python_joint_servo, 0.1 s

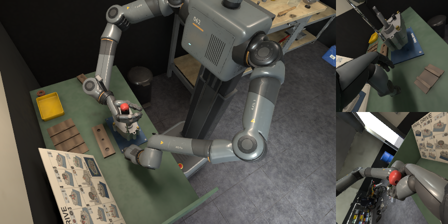R joints 48 50 -79 81 -12 61 161, 448 3 1136, -78 62 2, 60 76 -24, 3, tips 16 37 124, 24 58 125, 6 54 125, -14 58 121. L joints 52 47 -86 90 87 -26 -33, 513 71 880, 0 0 -100, -22 97 0, 58, tips 16 -9 124, 27 -84 125, 6 -84 125, -13 -40 67. Torso joints 843. Base. Camera 698 392 1807, -42 -39 -82, -77 63 10
right.servo_j([0.830, 0.879, -1.374, 1.420, -0.210, 1.062, 2.815])
right.gripper.move(0.003)
right.move_thumb(0.016, 0.037, 0.124)
right.move_index(0.024, 0.058, 0.125)
right.move_middle(0.006, 0.054, 0.125)
right.move_ring(-0.014, 0.058, 0.121)
left.servo_j([0.903, 0.813, -1.499, 1.578, 1.513, -0.462, -0.575])
left.gripper.move(0.058)
left.move_thumb(0.016, -0.009, 0.124)
left.move_index(0.027, -0.084, 0.125)
left.move_middle(0.006, -0.084, 0.125)
left.move_ring(-0.013, -0.040, 0.067)
torso.move(0.843)
base.move(0.000, 0.000, 0.000)

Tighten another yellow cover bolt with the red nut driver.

right.servo_j([0.829, 0.878, -1.374, 1.423, -0.211, 1.059, 2.815])
right.gripper.move(0.000)
right.move_thumb(0.017, 0.039, 0.124)
right.move_index(0.024, 0.053, 0.125)
right.move_middle(0.006, 0.052, 0.125)
right.move_ring(-0.014, 0.056, 0.121)
left.move_thumb(0.017, -0.009, 0.123)
